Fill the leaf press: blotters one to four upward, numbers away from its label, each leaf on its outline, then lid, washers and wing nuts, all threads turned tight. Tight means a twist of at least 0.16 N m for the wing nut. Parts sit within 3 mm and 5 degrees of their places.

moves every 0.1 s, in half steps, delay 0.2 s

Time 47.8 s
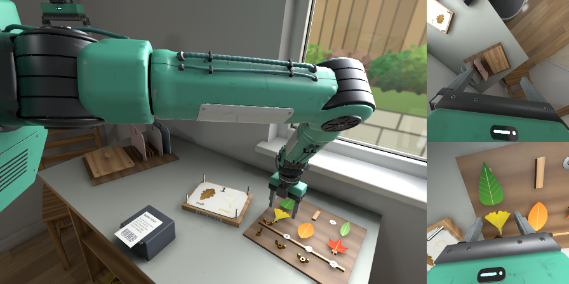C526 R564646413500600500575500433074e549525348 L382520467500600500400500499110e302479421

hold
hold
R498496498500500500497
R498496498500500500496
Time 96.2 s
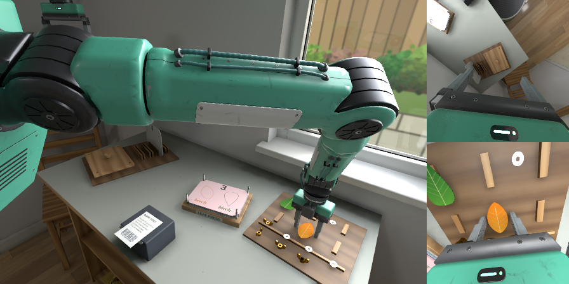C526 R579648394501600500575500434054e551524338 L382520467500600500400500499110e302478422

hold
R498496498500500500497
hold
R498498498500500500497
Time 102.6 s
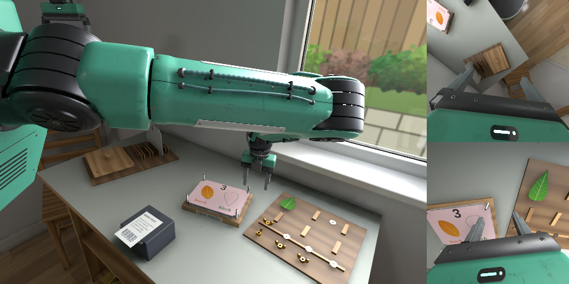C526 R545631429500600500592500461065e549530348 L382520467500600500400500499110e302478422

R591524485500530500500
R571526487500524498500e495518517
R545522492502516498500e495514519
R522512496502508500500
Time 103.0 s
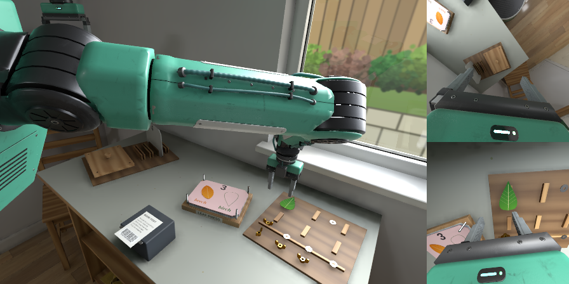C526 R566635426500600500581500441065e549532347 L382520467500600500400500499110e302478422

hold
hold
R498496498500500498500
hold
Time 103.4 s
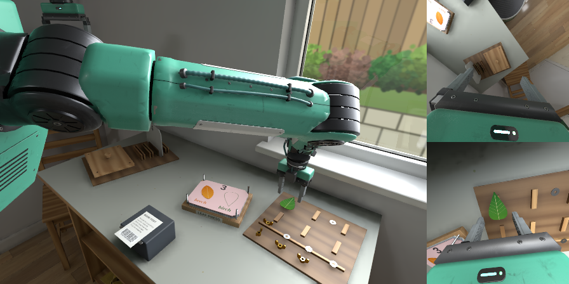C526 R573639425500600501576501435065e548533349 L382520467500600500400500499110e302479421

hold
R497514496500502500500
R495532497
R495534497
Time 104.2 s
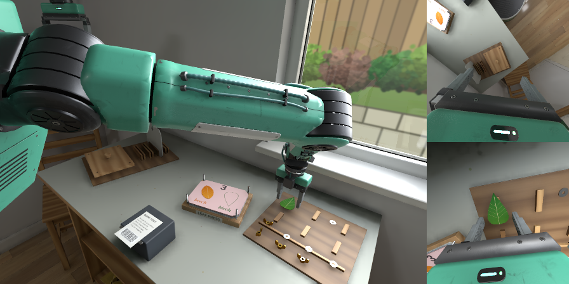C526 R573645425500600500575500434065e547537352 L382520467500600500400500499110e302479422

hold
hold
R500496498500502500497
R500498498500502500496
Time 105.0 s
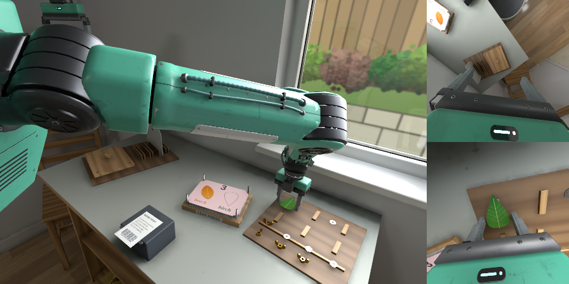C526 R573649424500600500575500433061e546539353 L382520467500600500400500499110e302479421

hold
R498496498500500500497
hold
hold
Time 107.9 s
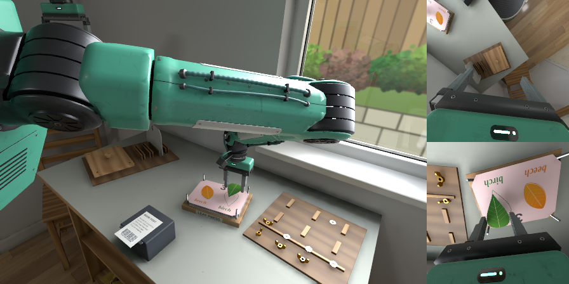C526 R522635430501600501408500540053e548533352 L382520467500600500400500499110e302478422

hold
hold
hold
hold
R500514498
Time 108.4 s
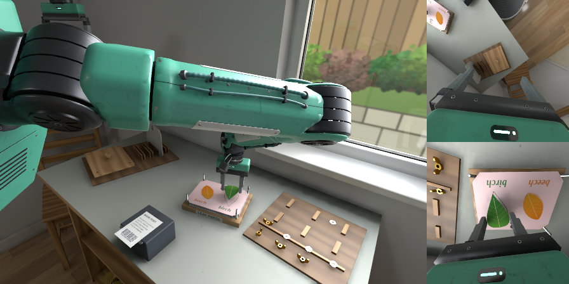C526 R520636430500600501403500525053e547535353 L382520467500600500400500499110e302478422

R500528498500502500500
R500528498
R500520498
hold
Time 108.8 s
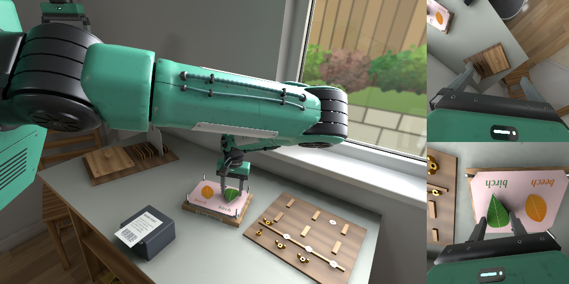C526 R521640430500600501403500526053e547536354 L382520467500600500400500499110e302478422

R497500496502500500509
hold
hold
R498498498
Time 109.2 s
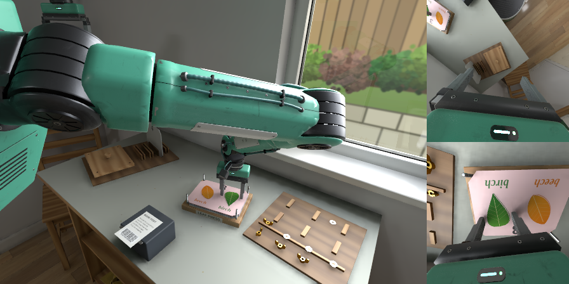C526 R521643430500600502403500526062e546538355 L382520467500600500400500499110e302478422

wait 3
R483480507499510508497
R465464521500522520492
R440462539502536534500
R418468554500548545495
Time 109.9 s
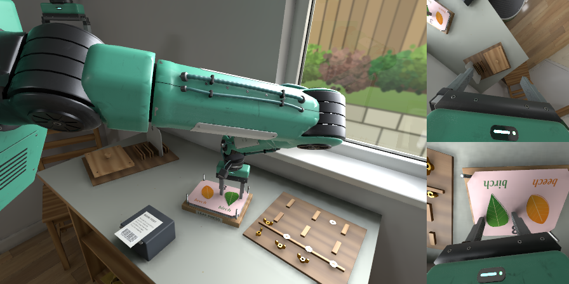C526 R520641431498600501404498529059e546537355 L382520467500600500400500499110e302478422

R410472563499552551500
R409476568498554553494
R409478568496552554500
R409478569496552554495
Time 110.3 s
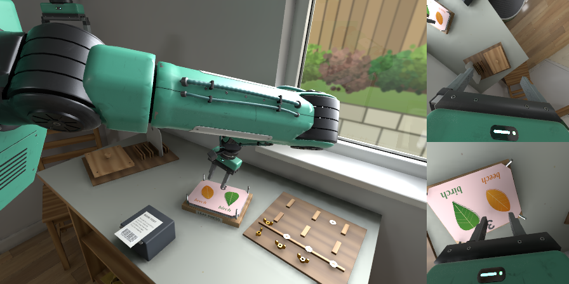C526 R504634442468594508424470558049e545540358 L382520467500600500400500499110e302478422

R412478573496552556500
R414478575496552556494
R416480574494550556500e468558524
R418480576494548556496
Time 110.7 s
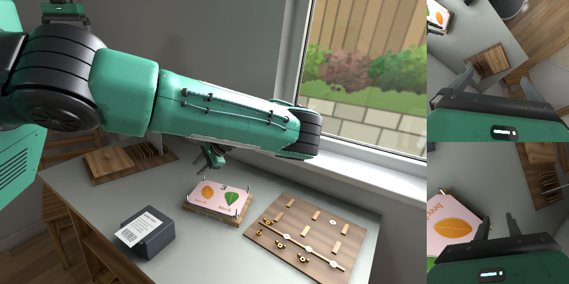C526 R485630458438575524470450581038e540550363 L382520467500600500400500499110e302478422

R421480578494548556500
R423480577494548558500
R425480579495548560500
R429482580493546560500
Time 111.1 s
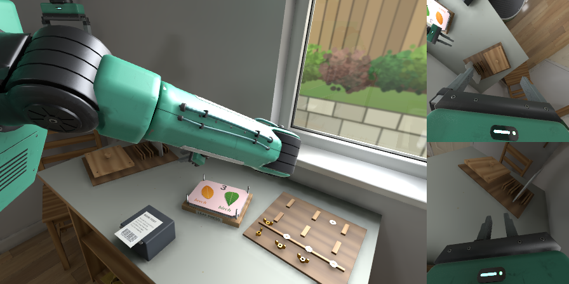C526 R467626476425547547524453585028e532564368 L382520467500600500400500499110e302479421

R434484581492544558500
R439486578496542556500
R452490562496534545500
R467494543498524533500
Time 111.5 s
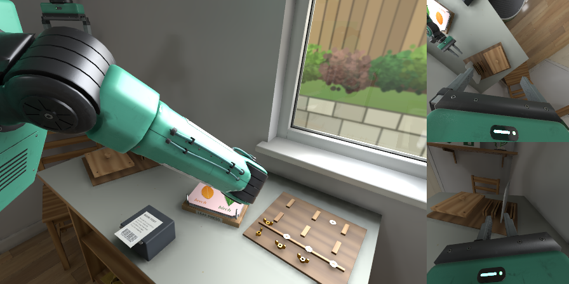C526 R452623494431516571568479571028e515584370 L382520467500600500400500499110e302478421

R484494521501512518500
R492498503501504506500
hold
hold
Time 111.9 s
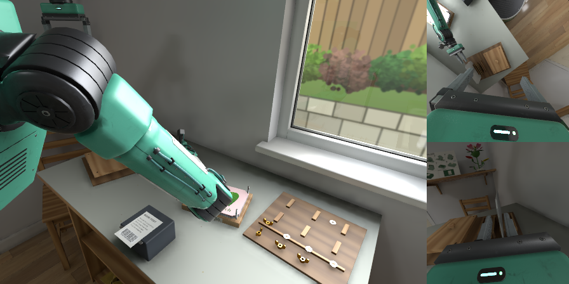C526 R445622504443501582582500557028e497597372 L382520467500600500400500499110e302478422

hold
hold
R490498510
R482498522
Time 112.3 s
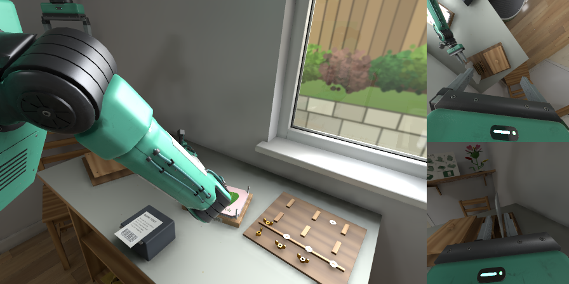C526 R445622504443501582582500557028e497597371 L382520467500600500400500499110e302478422

R477496529
R477498529
R478498524
R481496520
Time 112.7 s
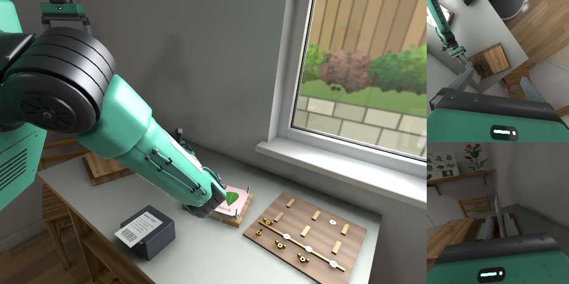C526 R442622509443501582582500557028e494597376 L382520467500600500400500499110e302478422

R488496510
hold
R500498498
R500496498500500500472
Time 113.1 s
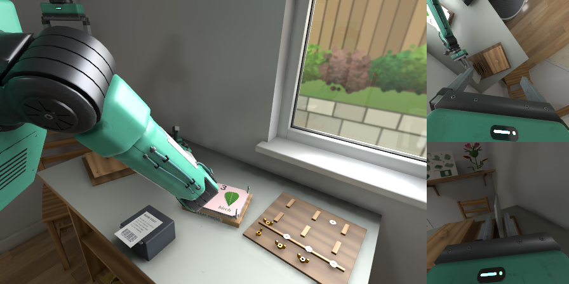C526 R438622514443501582582500557028e489596381 L382520467500600500400500499110e302478422

R500496498
hold
hold
hold
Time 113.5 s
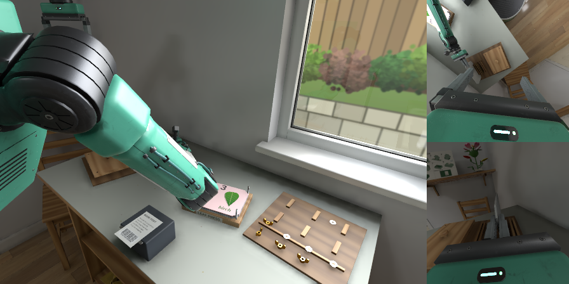C526 R438622514443501582582500557004e490596381 L382520467500600500400500499110e302478421

hold
R499470496
R504442491
R524428475
R549430456
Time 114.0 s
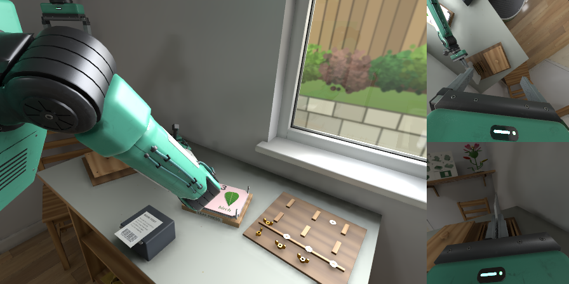C526 R439618514444501583583500556003e491596380 L382520467500600500400500499110e302478422

R568446441e583466454
R577466431498500502500
R580482428483498507500
R578492429465496510500
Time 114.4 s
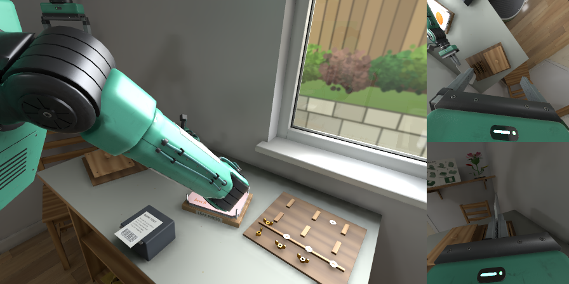C526 R451605504444501583583500556003e508589373 L382520467500600500400500499110e302478422

R576498429452494515500
R578504429442496517500
R580508426436500518500
R580510426436502516500
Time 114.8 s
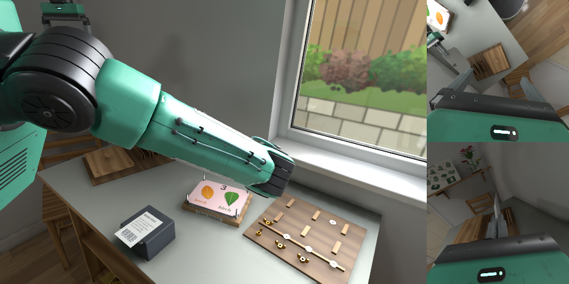C526 R468604488440519578580524555003e530571362 L382520467500600500400500499110e302478422

R580512424436504516500
R584514424436506516500
R583514422437502520500
R581512420442498527500
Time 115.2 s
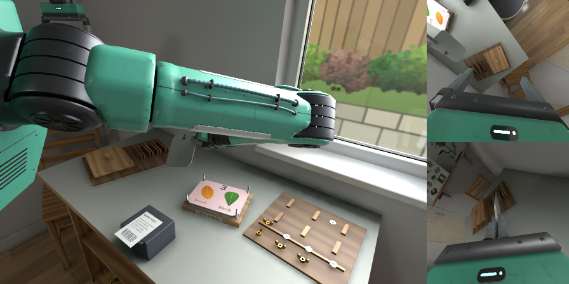C526 R485607472438545565575557533003e545540359 L382520467500600500400500499110e302478422

R577512423450498540500
R576510425458502550500
R574510427465504555500
R575510429471504552500
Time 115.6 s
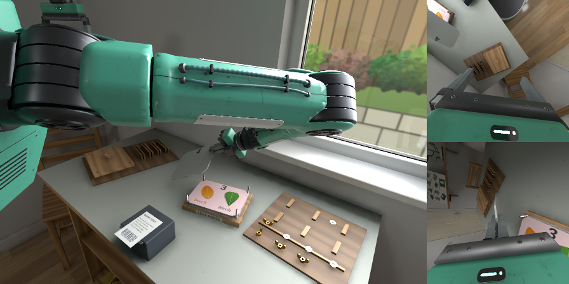C526 R503610455425549545557582504003e548530353 L382520467500600500400500499110e302478422

R575518431481502532500
R573526434494500511500
R559526444
R541522460500500500500
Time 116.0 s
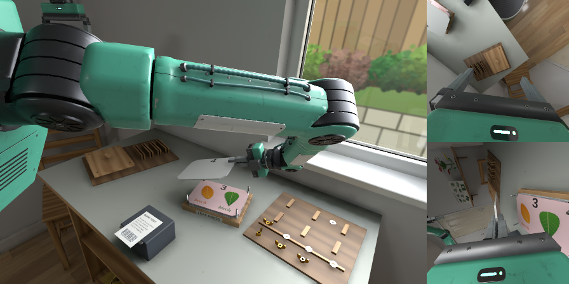C526 R520614439414532540529595487003e548533351 L382520467500600500400500499110e302478422

R522512478
hold
hold
R496498499
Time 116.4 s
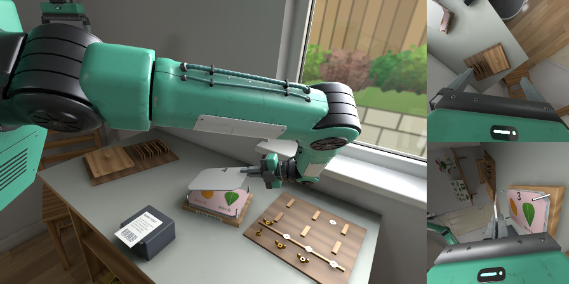C526 R529618432414532540529595487003e548535350 L382520467500600500400500499110e302478422

Re498502513
hold
hold
hold
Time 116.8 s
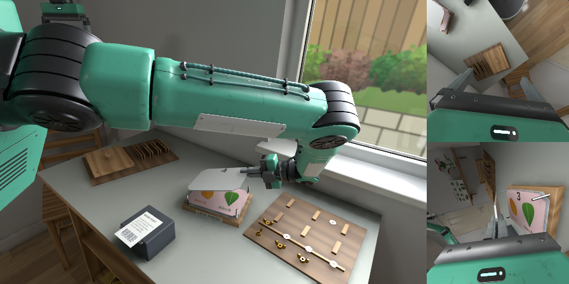C526 R528618432414532540529595487003e548534350 L382520467500600500400500499110e302478422

R498518498
R496536499
R496538499
R498530500
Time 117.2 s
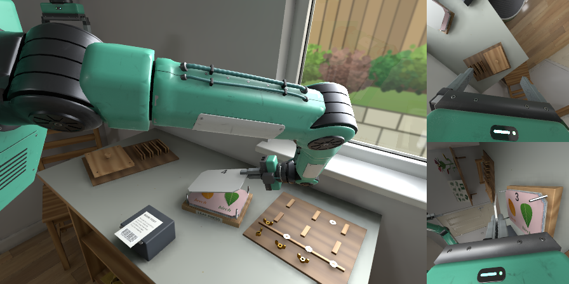C526 R528621432414532539529595487003e547535352 L382520466500600500400500499110e302478422

R498524498
R497520496
hold
R498502498500500500525
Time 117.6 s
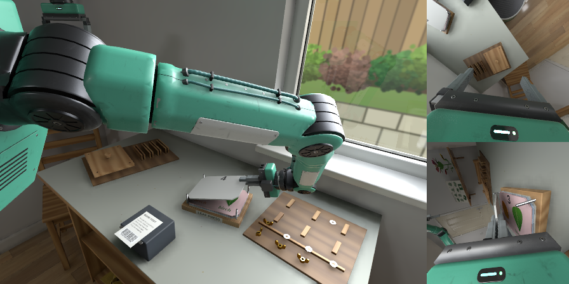C526 R528628432414532539529595487003e545541355 L382520467500600500400500499110e302478422

R498498498
hold
hold
R498498498500500498500
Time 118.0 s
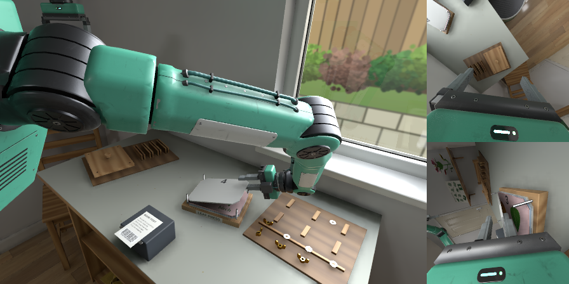C526 R528629432414532539529595487028e545542356 L382520467500600500400500499110e302478422

R500506498496500487500
R499516496489500476500
R498520498486500470500
R498522498486500468500
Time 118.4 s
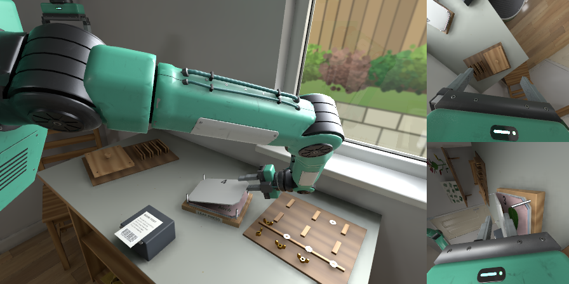C526 R529631432416538539535592485028e545541355 L382520467500600500400500499110e302478422

R498520498486500468500
R501520496486500470500
R509514492492500477500
R516508489496500489500
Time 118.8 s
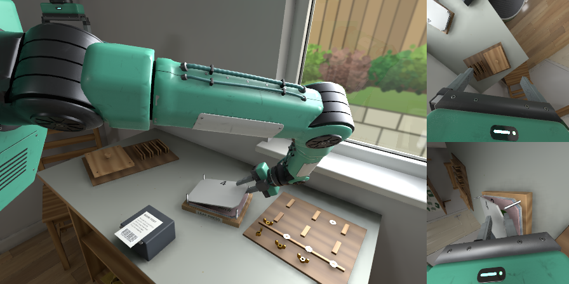C526 R528636432428561533555580475028e547535353 L382520467500600500400500499110e302478422

R521504490
R520502488500500498500
R521496484499500496500
R522492478496500491500
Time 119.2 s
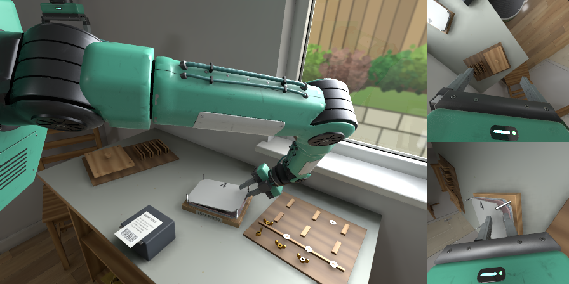C526 R532638431433567531561574472028e548534352 L382520467500600500400500499110e302478422

R514486465487500474500
R504480453480500457500
R499474447478500449500
R499474449478500449500
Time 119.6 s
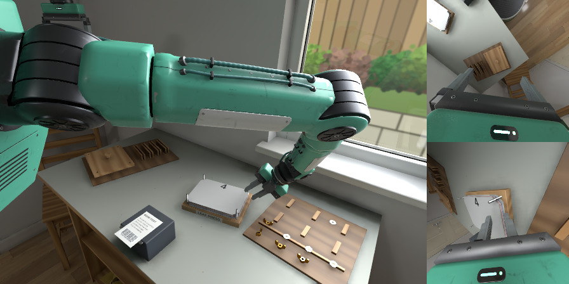C526 R537637425443578526571563467028e549529348 L382520467500600500400500499110e302478422

R504476455479500453500
R505480460482500459500
R505486471486500470500
R501492486493500485500
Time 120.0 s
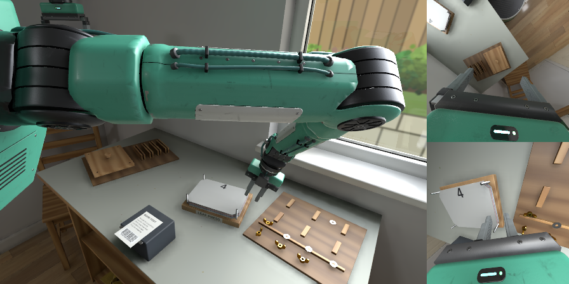C526 R536631414475596512587528460028e551520337 L382520466500600500400500499110e302478422

hold
hold
hold
hold
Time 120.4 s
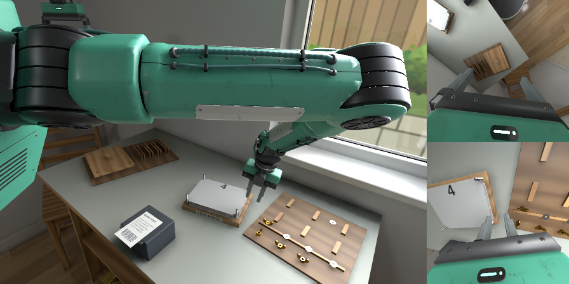C526 R537630412485598508589517459028e551518334 L382520467500600500400500499110e302478422

R476496511500502500500
R447498524498504498503
R423498536498506498500
R411498545498508498500
R405498548497510496500
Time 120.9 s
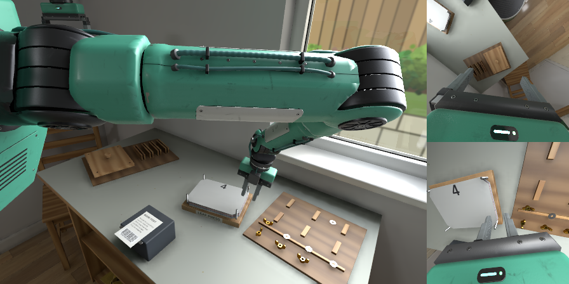C526 R532630415485599507589517457031e551520337 L382520466500600500400500499110e302478422

R405496548497510496504e489524571
R405496548498510498500e483526576
R403496548500510498500e479528577
R404500544498508498500
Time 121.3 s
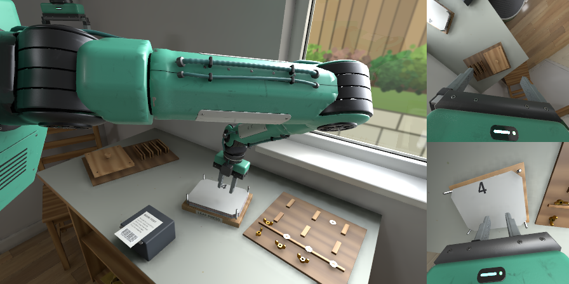C526 R512631425487599506586514451035e549525350 L382520467500600500400500499110e302478422

R405498548498508498504
R405498548498510498500
R405498546497510496500
R405498548499508496500
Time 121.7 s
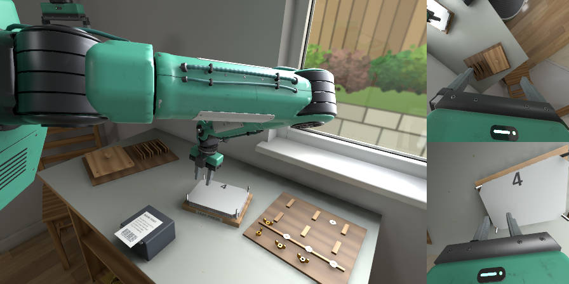C526 R491631437488599506582513445039e544532367 L382520467500600500400500499110e302478422

R405498548500508498503e446524585
R405498546498510498500e442520584
R405496548498510498500e435522581
R405496548500508498500e431520578
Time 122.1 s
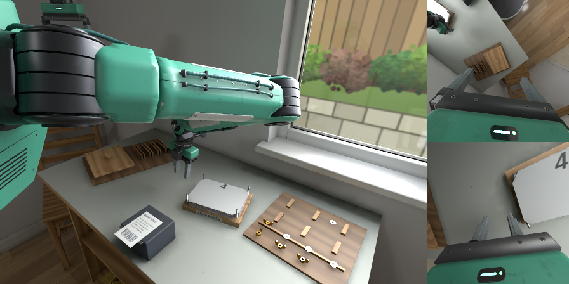C526 R470631448491599505579510439042e534538384 L382520467500600500400500499110e302478422

R405496548500508498504
R405498546499510496500
R403498546499510496500
R405498548500508498500
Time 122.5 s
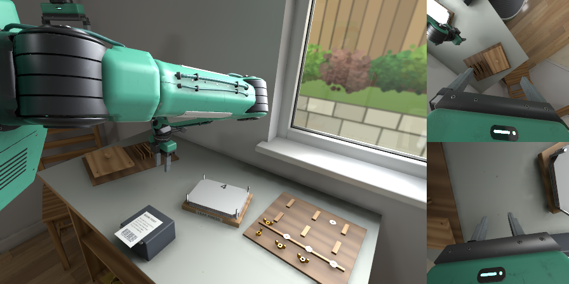C526 R450631459492600503574508433046e520542401 L382520467500600500400500499110e302478422

R405498548500508498500
R405498548500510498500
R405498548500510498503
R407498546499510496500
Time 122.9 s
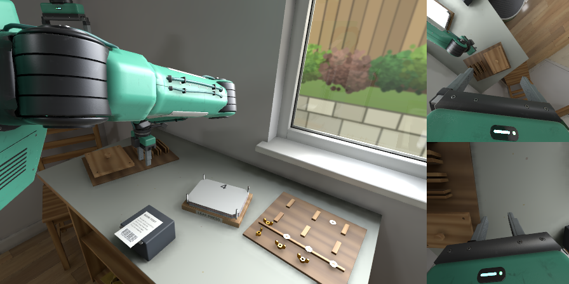C526 R429631471495600502569506428046e501546414 L382520467500600500400500499110e302478421

R405496546499508496500
R405496548500508498500
R405496548500510498500
R407498547500510498500
